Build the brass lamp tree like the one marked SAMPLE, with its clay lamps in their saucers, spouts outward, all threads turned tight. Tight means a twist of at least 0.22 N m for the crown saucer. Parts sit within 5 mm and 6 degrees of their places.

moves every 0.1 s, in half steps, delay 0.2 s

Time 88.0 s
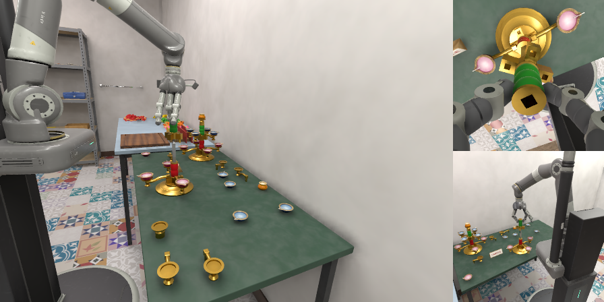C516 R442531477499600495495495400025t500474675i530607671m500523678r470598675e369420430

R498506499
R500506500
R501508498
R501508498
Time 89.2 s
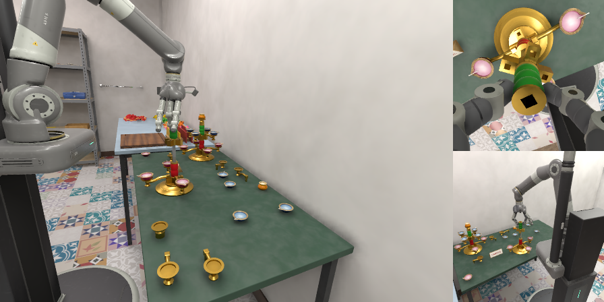C516 R442537477499600495495495400025t500474675i530607671m500523678r470598675e371421432

R500500500
R500520500500498500500
R498540499500496500500
R500548500500496500500
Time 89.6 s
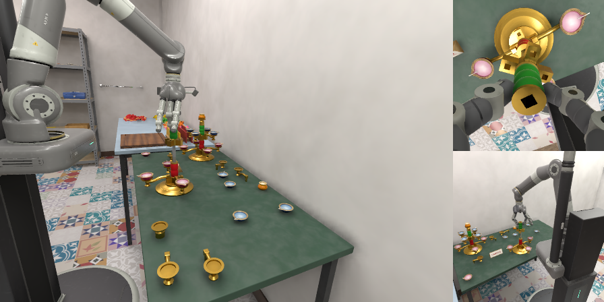C516 R442538477499600496495496400025t500474675i530607671m500523678r470598675e371421432

R500548500500496500500
R498548499501494498500
R500546500501494498500
R500534500
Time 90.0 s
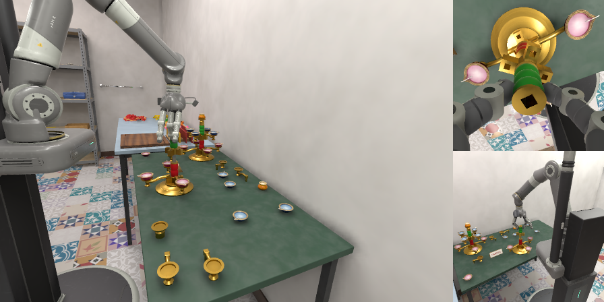C516 R442549477499600495499495400025t500474675i530607671m500523678r470598675e375423436

R500522500
R500510500
R500504500
R500500500
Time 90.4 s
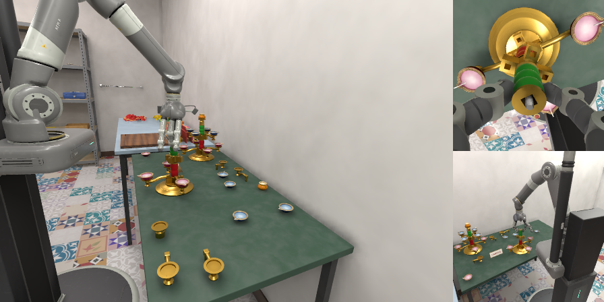C516 R442557477500600495501495400025t500474675i530607671m500523678r470598675e378424440

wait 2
R501498498t500515495m500476491
Rt500505499i500501500m500491498
R500498500t500499500m500501500
Rt500498500m500502500
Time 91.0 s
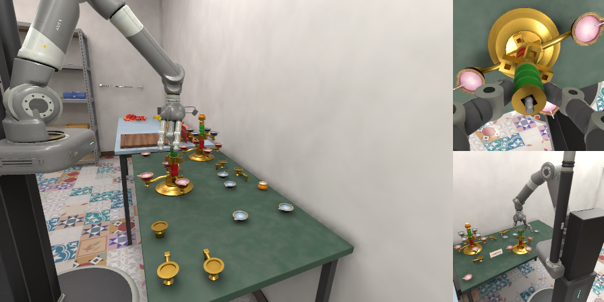C516 R442558477500600495501495400026t500474676i530607671m500523678r470598675e378425440

Rt500497499m500503499
Rt500496499i500499501m500503499
Rt500494500i500508494m500507500r500513492
Ri500512491m500505500r500516490
Ri500508494r500516490
